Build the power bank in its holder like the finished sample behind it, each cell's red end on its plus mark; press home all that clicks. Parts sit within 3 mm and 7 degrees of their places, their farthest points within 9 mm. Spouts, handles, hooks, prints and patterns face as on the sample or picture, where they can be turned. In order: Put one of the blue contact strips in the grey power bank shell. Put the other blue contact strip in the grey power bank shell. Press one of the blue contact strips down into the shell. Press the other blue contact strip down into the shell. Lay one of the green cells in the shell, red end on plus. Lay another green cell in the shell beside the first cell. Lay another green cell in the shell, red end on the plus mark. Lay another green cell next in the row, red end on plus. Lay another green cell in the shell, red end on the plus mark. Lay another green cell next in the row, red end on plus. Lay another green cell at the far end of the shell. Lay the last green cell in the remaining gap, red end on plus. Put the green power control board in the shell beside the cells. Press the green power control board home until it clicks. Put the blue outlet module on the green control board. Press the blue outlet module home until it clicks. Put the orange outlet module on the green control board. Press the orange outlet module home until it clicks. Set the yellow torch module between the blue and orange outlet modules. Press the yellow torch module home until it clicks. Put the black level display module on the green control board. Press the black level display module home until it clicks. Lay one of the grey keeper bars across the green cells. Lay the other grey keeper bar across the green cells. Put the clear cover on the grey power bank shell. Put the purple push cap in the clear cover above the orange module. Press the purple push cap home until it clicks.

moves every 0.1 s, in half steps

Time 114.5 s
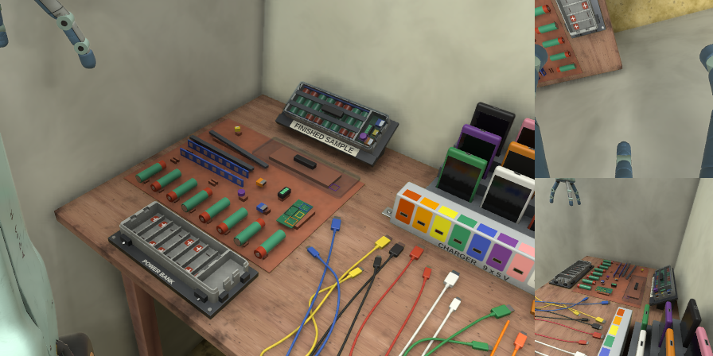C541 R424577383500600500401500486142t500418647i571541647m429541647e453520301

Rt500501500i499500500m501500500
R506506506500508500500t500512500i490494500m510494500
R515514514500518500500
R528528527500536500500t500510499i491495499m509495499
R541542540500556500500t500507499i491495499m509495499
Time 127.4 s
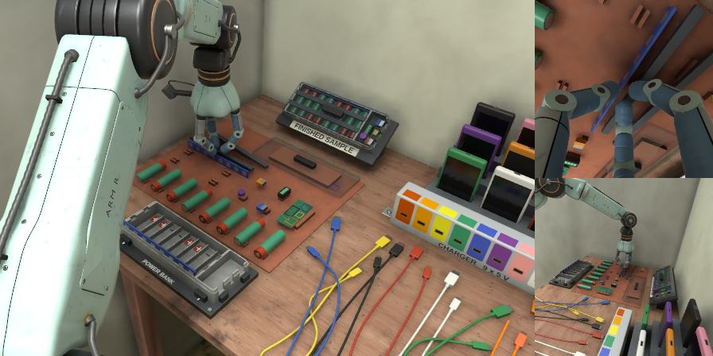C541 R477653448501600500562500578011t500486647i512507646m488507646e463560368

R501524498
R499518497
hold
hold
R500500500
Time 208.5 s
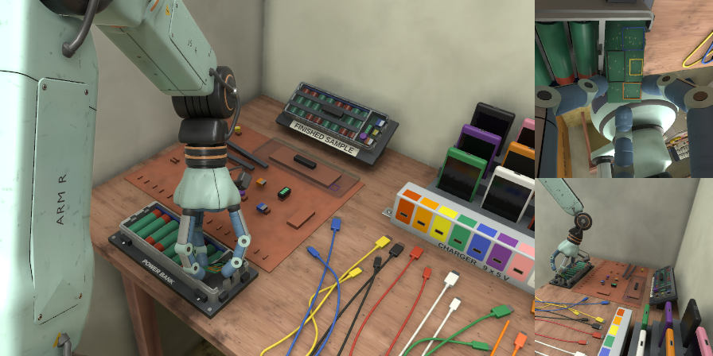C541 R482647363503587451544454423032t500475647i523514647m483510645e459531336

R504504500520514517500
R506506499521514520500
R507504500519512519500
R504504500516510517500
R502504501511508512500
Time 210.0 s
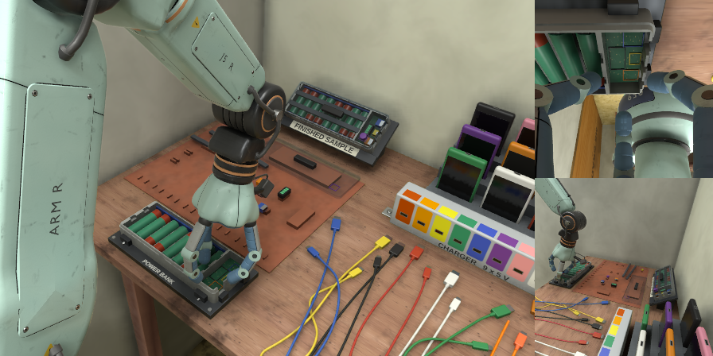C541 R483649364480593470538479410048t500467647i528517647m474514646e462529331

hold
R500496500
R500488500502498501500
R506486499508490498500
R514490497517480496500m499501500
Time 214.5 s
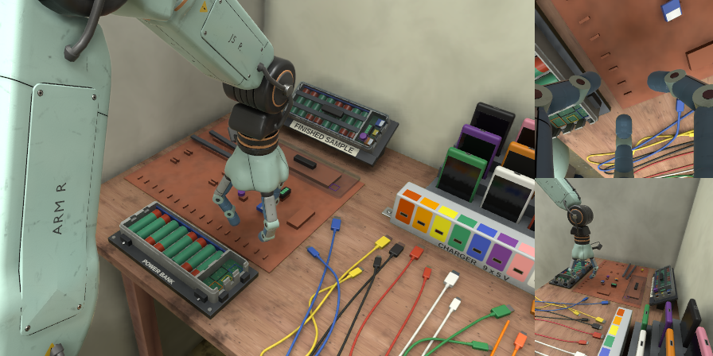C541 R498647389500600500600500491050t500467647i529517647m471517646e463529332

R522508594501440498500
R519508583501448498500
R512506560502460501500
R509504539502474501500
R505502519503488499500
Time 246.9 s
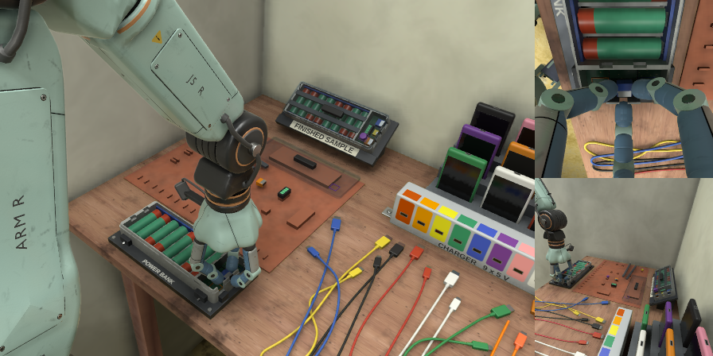C541 R489653365499600501593500536015t500484646i514509646m487507646e456524320

Rt500501500i499500500
Rt500498500i502501500m498501500
Rt500497500i503502500m497502500
Rt500497500
Rt500498500i501500500
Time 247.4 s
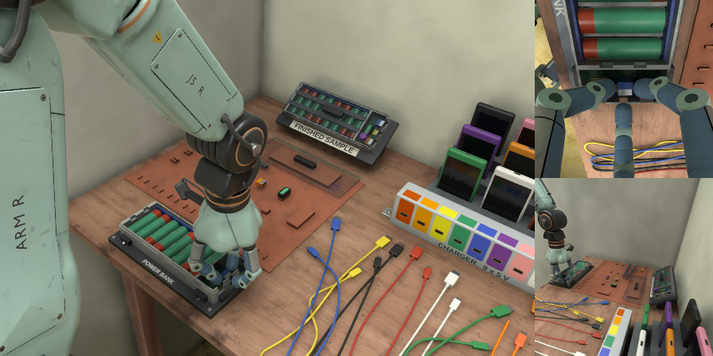C541 R489653365499600501593500536021t500482647i517510647m485508646e456524320

Rm498501501
Rt500499500
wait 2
R500480500500502500500i501500500
R499464497500508500500
R499472494500530500500
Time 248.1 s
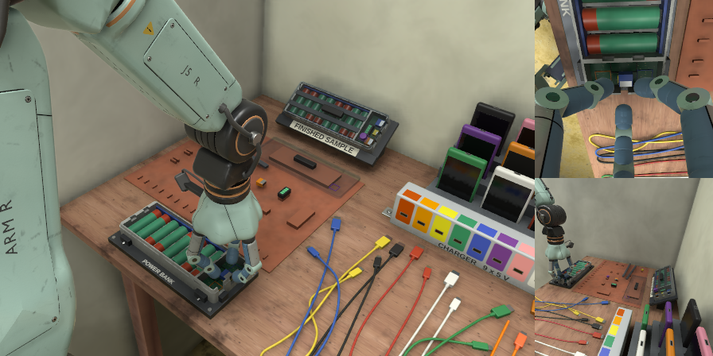C541 R489648365500600501595500530023t500480647i517510647m483509647e454523317

R500488493500554500500
R501496491500566500500
R502498489500570500500m499501500
R502500489498570499500
R501502491497570501500
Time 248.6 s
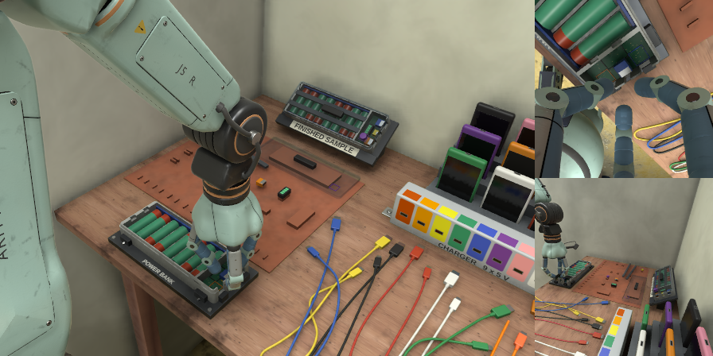C541 R489648363500600501597500475024t500480647i518510647m483510647e453522314

R501502491500568500500
R501506491500560500500
R500514493500538500500
R499524497500516500500
R500522500
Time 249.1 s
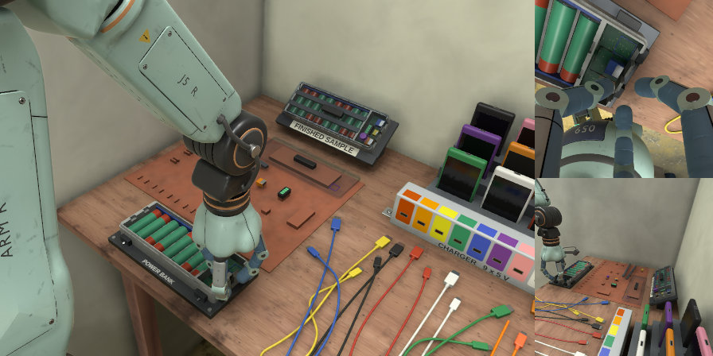C541 R489651361500600500577500436024t500480647i518510647m482510647e454523316

R502514501
R506506509500498500500
R514500516
R518500521500496500500
R516500519
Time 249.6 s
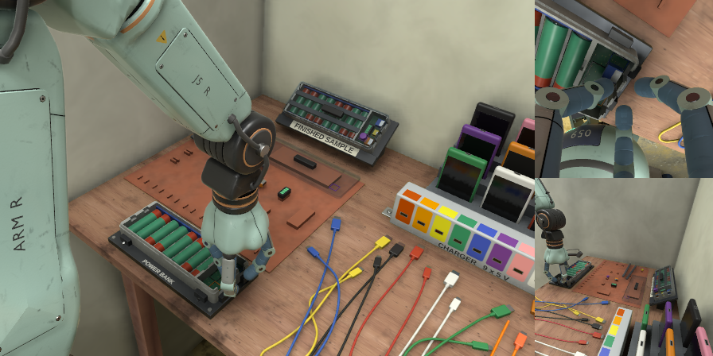C541 R492653364500600500578500438024t500480647i518510647m482510647e456524320

R510500514
R504498505
R502492501
R503484502
R508488510
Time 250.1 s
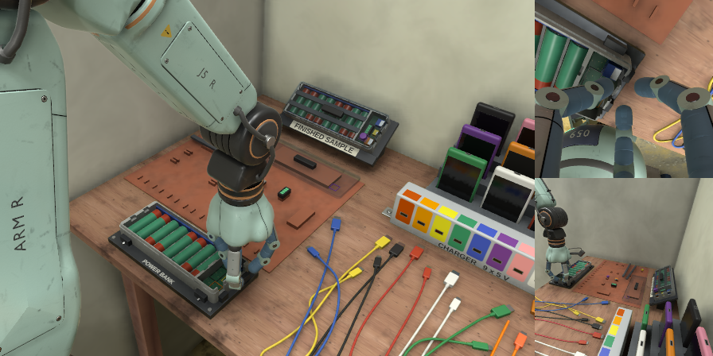C541 R494650366500600500578500438024t500480647i518510647m482510647e457524320

R512496515
R510500511
hold
R500500500
hold
hold
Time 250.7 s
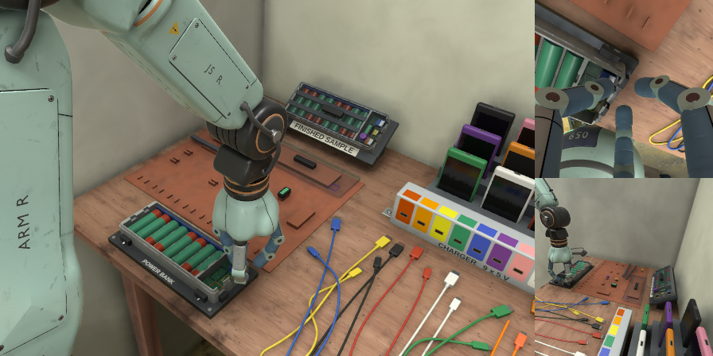C541 R495650368500600500578500438024t500480647i518510647m482510647e458524321

R500508500
R500514500
R500518500
R500520500500498500500
R500524500
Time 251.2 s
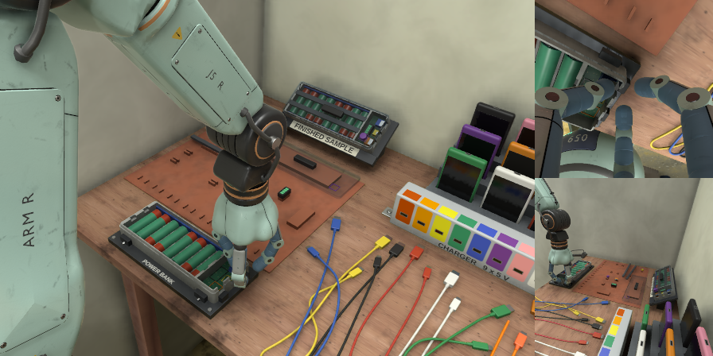C541 R495652368500600501579501438023t500482645i518510647m482510647e459525323

R503528499498500499500
R504528498t500496503
R505526496
Rt500494505
Rt500493505
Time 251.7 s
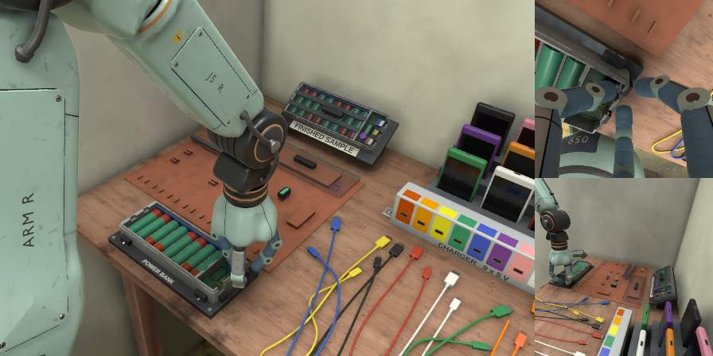C541 R495653368499600502579502438022t500483644i518510647m482510647e459525323

R505524496t500493506
R505518496t500492506
R505510496t500491506
R504504498
R503494499t500492504
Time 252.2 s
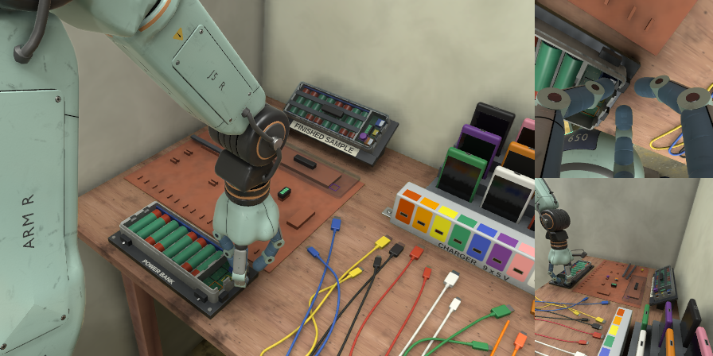C541 R495652368499600501579501438024t500481647i518510647m482510647e459525323

R501478503498498496500t500492503
R502466513498492496500t500497501
R505472545497476498500t500504498
R510484579497458498500t500506497
R513498600497446498500
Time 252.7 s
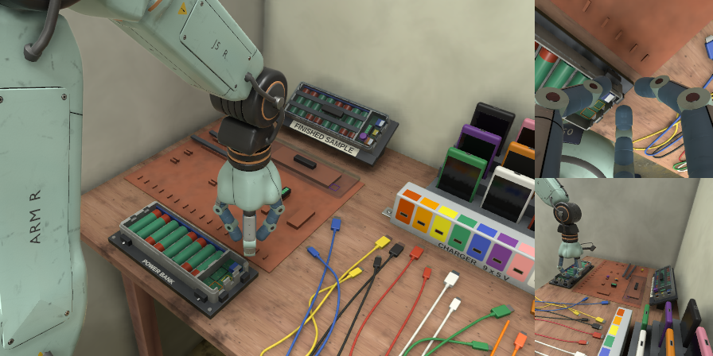C541 R497646380502600498591498458025t500479648i518510647m482510647e459526325

R513504604497442498500
R512508606497442498500t500501499
R512508606497442498500
R512508606497442498500
R513508604497442498500
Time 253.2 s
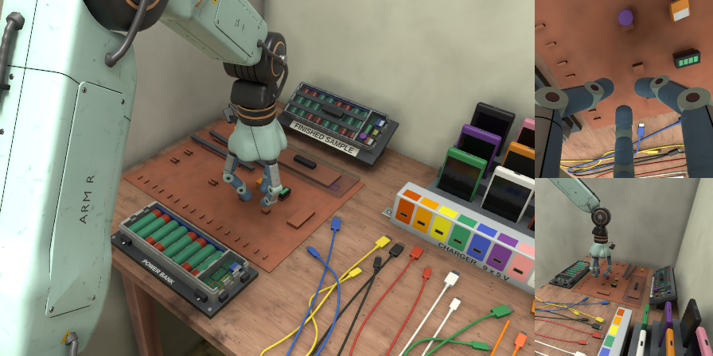C541 R500648409505600495599496512024t500480647i518510647m482510647e466536344

R512508595498448499500
R510506586498454499500
R506504563498466499500
R505504541498476499500
R503502518
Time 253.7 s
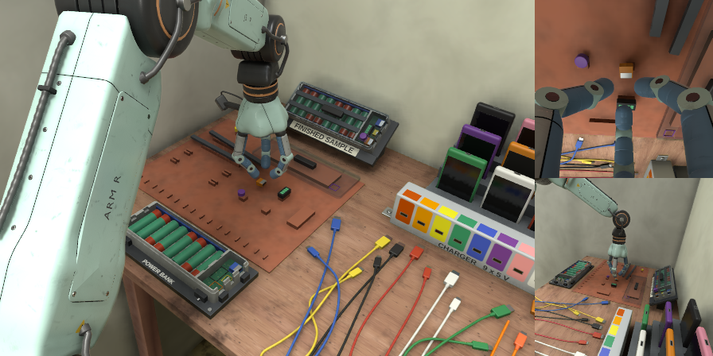C541 R502649427507600495589496545024t500480647i518510647m482510647e469548357

hold
R500500500
hold
Rt500498500i501501500m499501500
R500506500
R500514500i501501500
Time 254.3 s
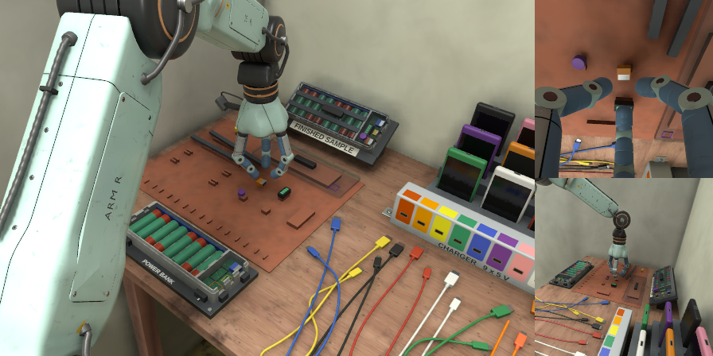C541 R502650427507600495589496545027t500479647i518511647m482511647e469549357

R500524500m499500500
R500530500
R500526500
R500520500
hold
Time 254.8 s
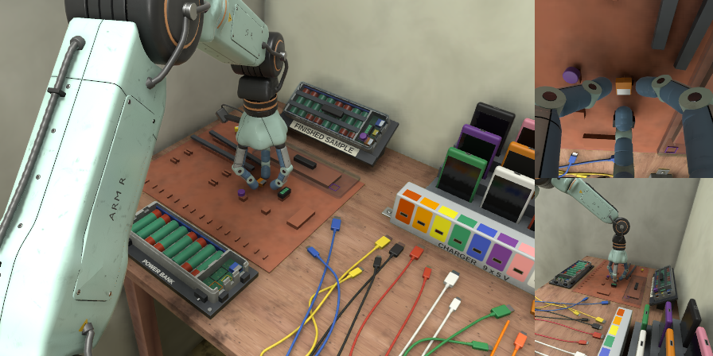C541 R502656427507600495589496545027t500478647i519511647m481511647e470551360

hold
R500500500
hold
Rt500505500i496497500m504498500
hold
Rt500505500i496497500m505497500
Rt500505500i495498500m505497500
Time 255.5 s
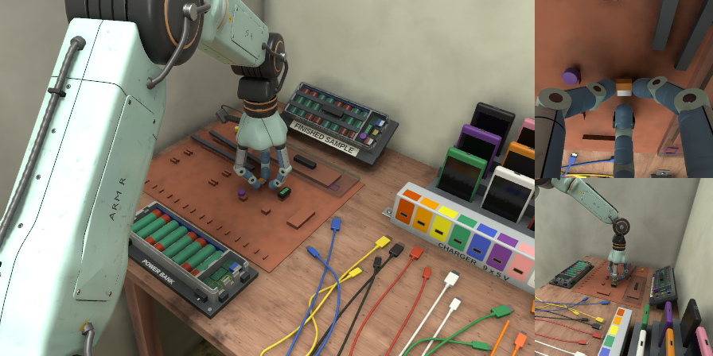C541 R502657427507600495589496545019t500483647i515509647m485509647e470551360

Rt500501499i498499499m502499499
Rt500501499i498498499m501499499
R500498500
R500492500t500503500i498497499m501499500
R500482500
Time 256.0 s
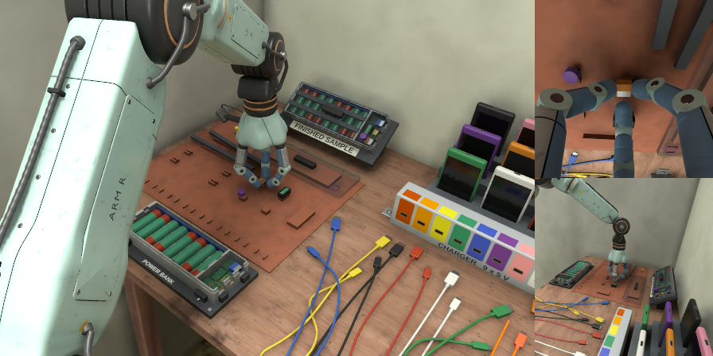C541 R502656427507600495589496545015t500484647i514508647m487507646e470551359

R499468497
R497460486
R488466450500502500500
R480480415500504500500
R475490393500504500500
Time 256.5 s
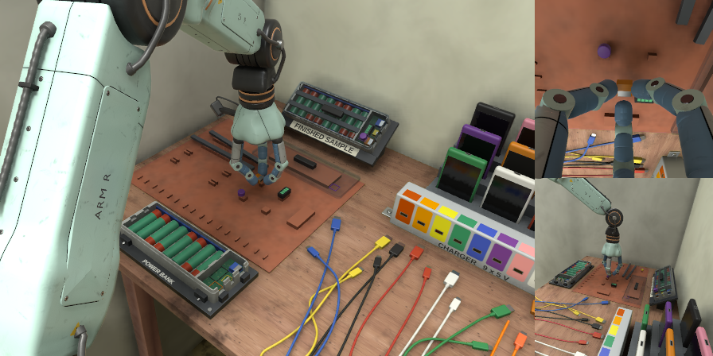C541 R500648417508600495590495544014t500484647i514509647m488507646e467541350

R474498387499504502500
R474502387499506502500
R475502385497506501500
R475500388497504501500
R474500390497504501500
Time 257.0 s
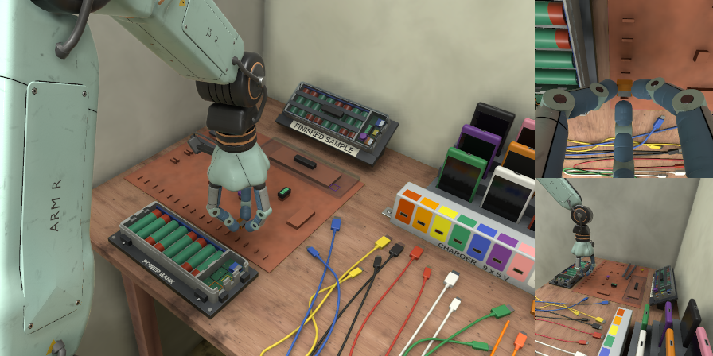C541 R493648386507600495592496540014t500484647i514509647m488507646e459528330

R476502398498504499500
R479502412498504499500
R487500438
R492500460499502502500
R495500481
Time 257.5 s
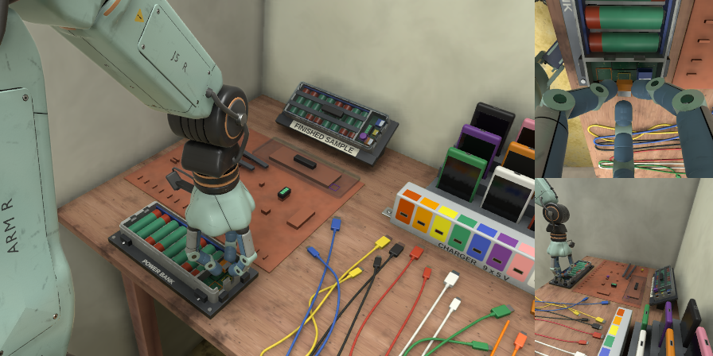C541 R488648365507600495593495537014t500484647i514509647m488507646e453523316

hold
hold
hold
R500506500497500501500
R500512500496498500500
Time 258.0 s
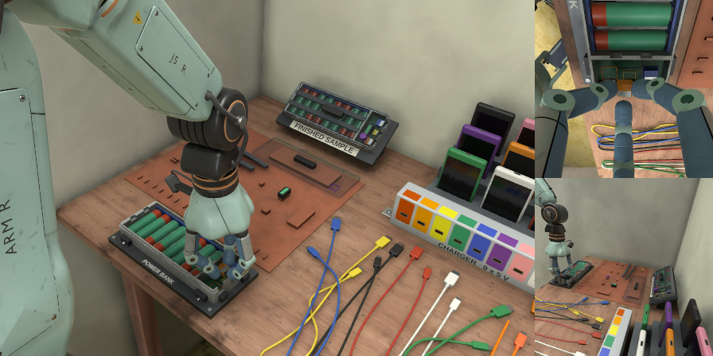C541 R488648364507600494593496537014t500484647i514509647m488507646e453523316

R499514502
R499514502
R500512500
R501510498
R500506500
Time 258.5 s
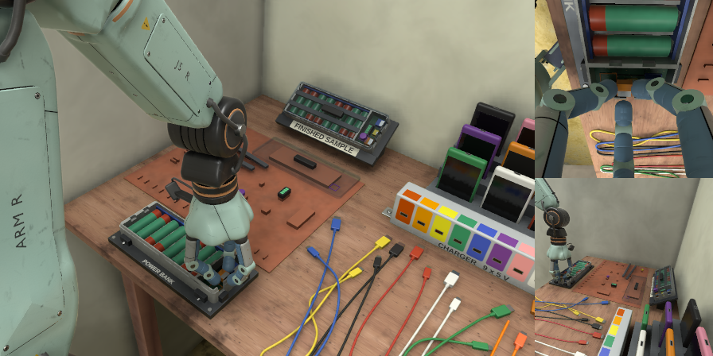C541 R488652364507599493593496538014t500484647i514509647m488507646e455524320

hold
R500500500
hold
Rt500502499i499498499
Rt500501500i500499500
Rt500499500i501501500m499501500
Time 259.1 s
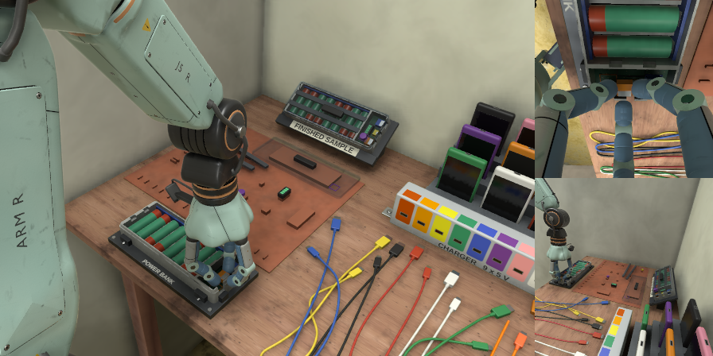C541 R488652364507599493593496538015t500484647i515509647m488507646e455524320

Rt500496500i503502500m497502500
Rt500495500i504502500m496502500
Ri503501500
Ri501500500m497502501
hold
Rt500501499
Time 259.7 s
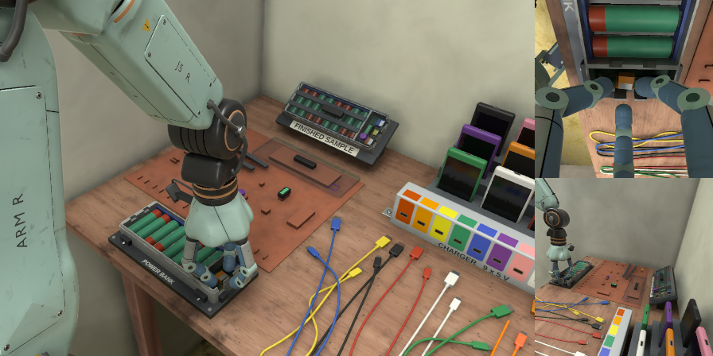C541 R488652364507599493593496538024t500480647i518510647m483510647e455524320

hold
hold
R500486500
R502472501503508499500
R504476500506532499500
R508488503507556500500
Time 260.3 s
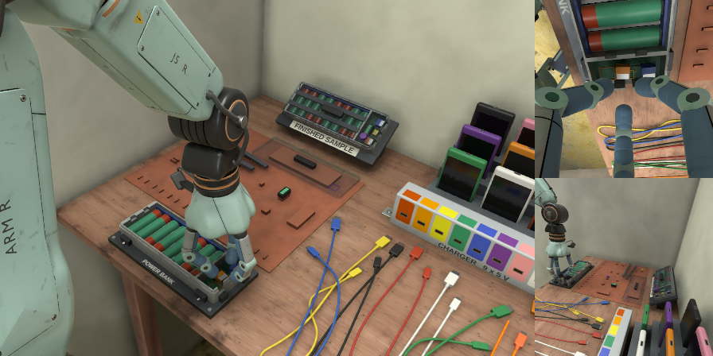C541 R488648364506600495598495522024t500480646i518510647m483510647e453523316

R508498505506570501500
R510500504508574503500
R508500503508574503500
R508500503506572501500
R510502504506572501500
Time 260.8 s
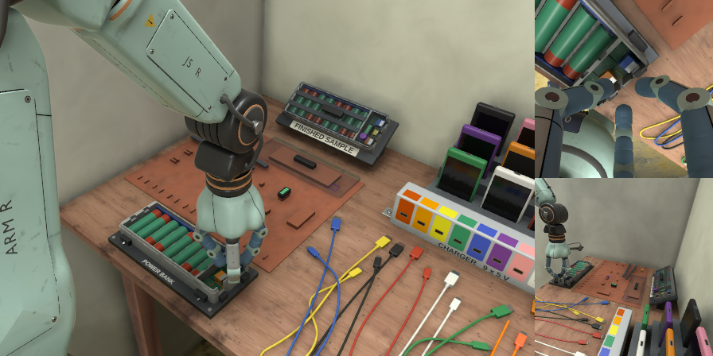C541 R491648365502600498589498454024t500480646i518510647m483510647e454523317

R510506504505564503500
R506516501503540502500
R502524501502516501500
R500520500
R499512497
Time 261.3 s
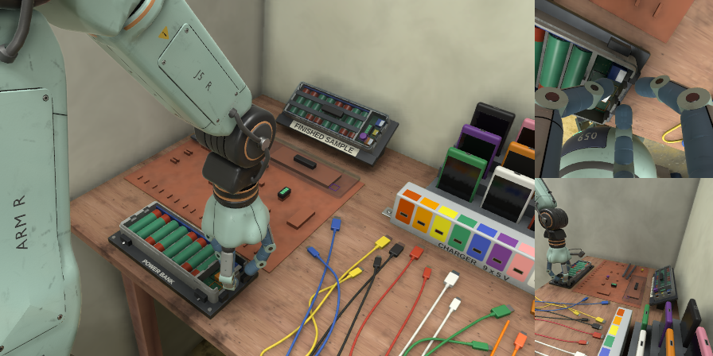C541 R492652366500600500574500433024t500480646i518510647m483510647e457524320

R495506492500494500500
R491502488500488500500
R491500485500486500500
R491500485500488500500
R495500490500492500500
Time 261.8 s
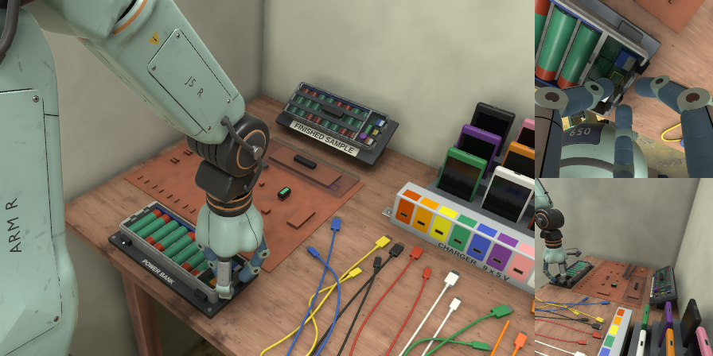C541 R490653362500600500580500441024t500480646i518510647m483510647e455523318

R497498493
R498492496
R498484496
R495488490
R493496481
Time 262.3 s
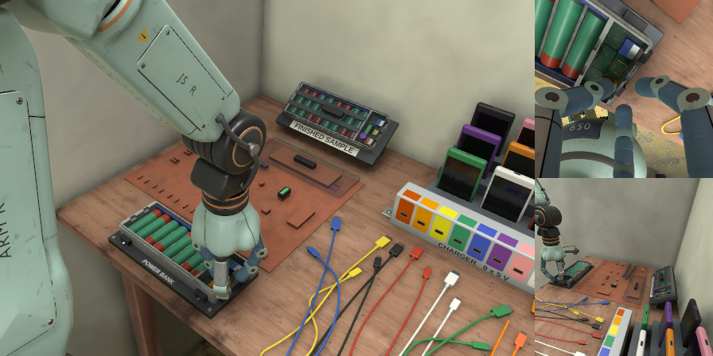C541 R489650360500600500581500441024t500480646i518510647m483510647e454522315

R494498487
hold
hold
R500502500
hold
